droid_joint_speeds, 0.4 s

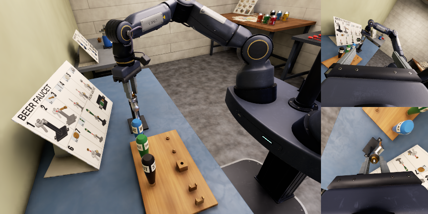R joints 30 51 56 75 120 -85 -107, 561 -249 983, 0 0 -100, 70 71 0, 29. L joints -31 -10 -69 119 54 91 81, 321 232 1192, 32 -95 -7, -84 -31 44, 110. Torso joints 531. Base. Camera 610 324 1320, -21 -78 -59, -95 31 -7

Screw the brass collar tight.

[-0.01, -0.01, -0.04, 0.00, 0.03, 0.02, 0.20, 0.88, 0.00, 0.00, 0.00, 0.00, 0.00, 0.00, 0.00, 0.00, 0.000, 0.000, 0.000, 0.000]
